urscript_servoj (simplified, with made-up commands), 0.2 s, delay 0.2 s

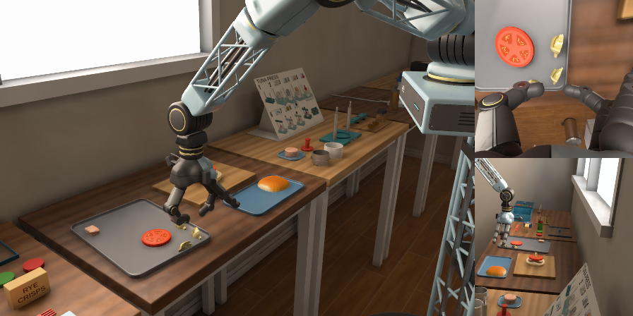R joints -51 69 -43 97 67 43 98, 698 237 62, 0 0 -100, -57 -82 0, 32, tips 0 -29 158, 30 125 157, 0 27 160, -30 122 159. Torso joints 733. Base. Camera 380 1153 606, 20 -91 -36, -98 -21 0
servoj([-0.8823, 1.2044, -0.7421, 1.6939, 1.1699, 0.7547, 1.7022])
rq_move(201)
set_thumb([0.000, -0.029, 0.158])
set_index([0.030, 0.125, 0.157])
set_middle([0.000, 0.027, 0.160])
set_ring([-0.030, 0.122, 0.159])
set_torso([0.733])
set_base([0.000, 0.000, 0.0000])

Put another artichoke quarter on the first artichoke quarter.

servoj([-0.8691, 1.2316, -0.7189, 1.6813, 1.1887, 0.7326, 1.7027])
set_thumb([0.000, -0.028, 0.158])
set_ring([-0.030, 0.126, 0.155])
set_base([0.000, 0.000, -0.0003])
